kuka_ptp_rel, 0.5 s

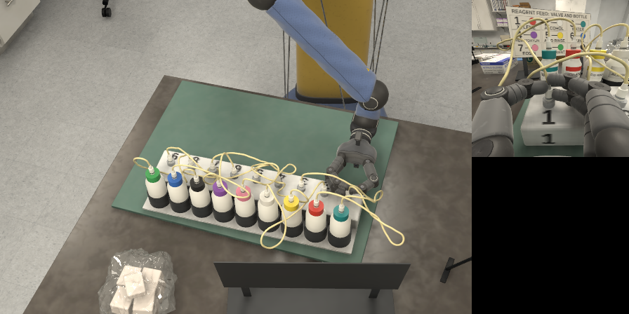R joints 90 -1 -131 75 -56 -78 -80, 1043 35 100, 98 -21 -4, -21 -98 -6, 0, tips 0 -15 158, 15 3 159, -15 13 160. Torso joints 786. Base. Camera 2120 -38 1548, -63 -13 -77, -10 99 -8

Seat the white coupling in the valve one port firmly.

PTP_REL {A1 0.29, A2 0.46, A3 0.98, A4 0.64, A5 -1.03, A6 -1.46, A7 0.28}
GRIP(0.5)
SET_thumb({thumb_x 0.0, thumb_y -9.0, thumb_z 4.7})
SET_index({index_x 0.0, index_y 11.8, index_z 3.5})
SET_middle({middle_x 0.0, middle_y 8.7, middle_z 2.9})
